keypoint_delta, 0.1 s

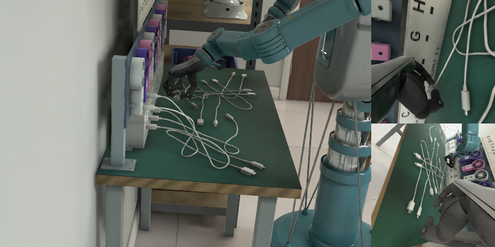R 285 504 1934, -33 92 23, -57 0 -82, 15, tips 18 26 106, 17 68 108, 7 43 74. L 9 574 1553, -14 84 -52, 97 0 -26, 5, tips 17 -33 106, 18 -61 108, 6 -45 63. Base. Camera 605, 2 39 92, 100 -6 0

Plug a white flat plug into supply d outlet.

R500500500503500504497500497t500500500i500500500m500500500 L508495495475500505486501509t501490495i502511494m500500500
